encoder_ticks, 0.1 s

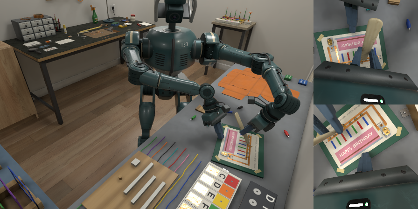R joints 89 -7 -97 70 -110 58 -137, 523 188 23, 40 35 -85, 67 -74 0, 0. L joints 97 35 -105 49 124 -101 -123, 539 278 69, -34 -31 -89, -67 74 0, 23. Torso joints 266. Base. Camera 1166 -132 635, -82 5 -57, 4 100 3
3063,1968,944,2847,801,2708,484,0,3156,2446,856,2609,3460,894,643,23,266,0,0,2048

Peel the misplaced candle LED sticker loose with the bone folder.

3054,1962,939,2834,798,2701,480,0,3154,2443,856,2602,3460,892,639,0,266,0,0,2048
